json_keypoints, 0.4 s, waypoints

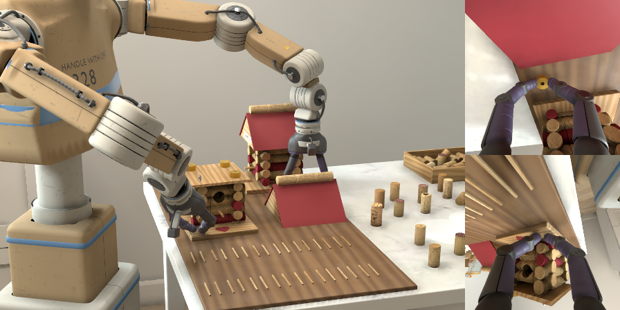R 292 37 36, 6 66 -75, -100 8 -1, 4, tips 0 -10 146, 0 10 147. L 488 349 28, 0 0 -100, -96 -29 0, 15, tips 0 16 145, 0 -15 146. Base. Camera 706 -1444 658, -21 93 -29, 98 22 -1
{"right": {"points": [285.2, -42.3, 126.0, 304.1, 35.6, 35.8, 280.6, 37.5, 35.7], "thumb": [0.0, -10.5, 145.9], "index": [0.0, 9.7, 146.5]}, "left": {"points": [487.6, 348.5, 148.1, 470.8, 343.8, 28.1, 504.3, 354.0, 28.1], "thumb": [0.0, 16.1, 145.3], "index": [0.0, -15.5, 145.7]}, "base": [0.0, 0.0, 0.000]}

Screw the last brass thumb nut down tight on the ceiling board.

{"right": {"points": [284.8, -42.8, 121.1, 305.6, 34.0, 30.1, 277.0, 36.4, 30.1], "thumb": [0.0, -13.7, 147.6], "index": [0.0, 11.2, 147.3]}, "left": {"points": [480.8, 338.9, 223.3, 471.4, 336.7, 103.2, 490.8, 341.6, 103.3], "thumb": [0.0, -4.6, 135.5], "index": [0.0, 13.5, 130.8]}, "base": [0.0, -0.1, 0.000]}
